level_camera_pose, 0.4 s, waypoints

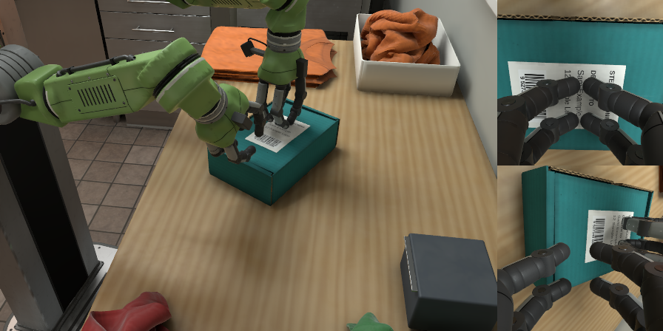R -7 485 683, 33 77 55, 40 -64 65, 16, tips 18 -16 146, 18 16 146, -18 16 146, -18 -16 146. L 61 518 796, 0 100 0, 62 0 78, 1, tips 18 9 146, 18 -8 145, -18 -8 146, -18 8 146. Base. Camera 613, 0 63 78, 100 0 0
R498621421533577555540436565016t500500500i500500500m500500500r500500500 L515629449500600500562500578001t500500500i500500500m500500500r500500500 B500500500

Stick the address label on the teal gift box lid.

R497619418533578553541437566016i500499499 L514629447500600500562500578007t500502501i500497501m500497501r500502501
